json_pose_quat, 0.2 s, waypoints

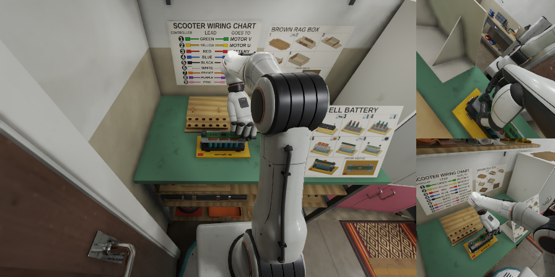R 513 -29 96, -2 1 -100, -97 -25 1, 15, tips 24 41 154, 24 93 156, 9 62 102, -14 56 89, -30 55 80. Base. Camera 20 152 635, 66 -4 -75, -5 -100 0
{"arm": {"position": [0.513, -0.029, 0.096], "rotation": [0.003, 0.792, -0.611, -0.008], "gripper": 0.015, "thumb": [0.024, 0.041, 0.154], "index": [0.024, 0.093, 0.156], "middle": [0.009, 0.062, 0.102], "ring": [-0.014, 0.056, 0.089], "little": [-0.030, 0.055, 0.080]}, "base": [0.000, 0.000, 0.000]}

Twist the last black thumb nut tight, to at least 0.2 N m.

{"arm": {"position": [0.510, -0.029, 0.097], "rotation": [0.009, 0.909, -0.417, -0.005], "thumb": [0.025, 0.041, 0.154], "middle": [0.009, 0.062, 0.105], "ring": [-0.014, 0.056, 0.092], "little": [-0.030, 0.055, 0.083]}}
